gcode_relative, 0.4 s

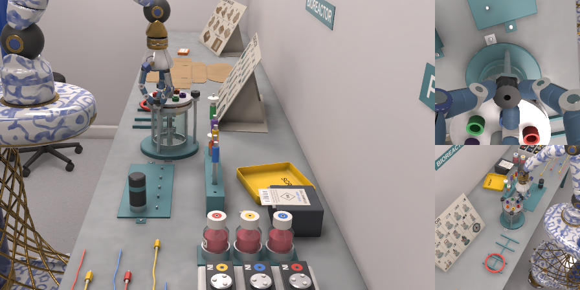R 419 64 193, 0 0 -100, -79 61 0, 21, tips 0 -20 146, 17 10 146, -11 11 145. Base. Camera 701 -1298 668, -7 91 -41, 100 9 3

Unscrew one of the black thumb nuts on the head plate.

G91 G1 X0.7 Y-0.4 Z-0.1 A-0.1 B0.1 C38.3 S5.8
M100 (middle) -0.8 -0.3 1.1
